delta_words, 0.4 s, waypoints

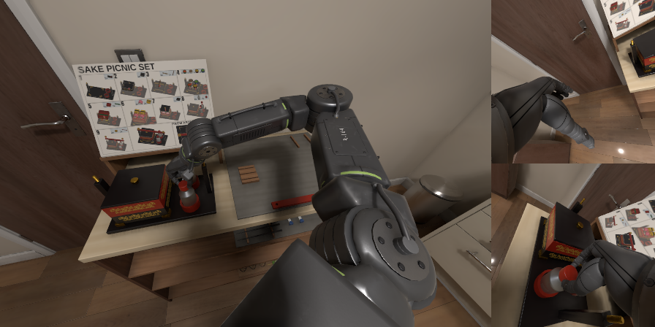R -189 385 324, 0 100 -1, -95 1 30, 14, tips 13 21 104, 12 57 105, 6 38 52, -9 36 47, -19 35 43. L -506 166 -36, 0 100 0, 67 0 -74, 81, tips 13 10 103, 18 -89 104, 3 -90 105, -11 -90 102, -24 -88 86. Base. Head -42 43. Camera 1328, 0 68 74, 100 0 0

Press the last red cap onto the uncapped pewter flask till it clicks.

R down 13 near 1 close 13t503532487i506469485m500500501r500501500l500500500 L right 0 B500500500 E501500
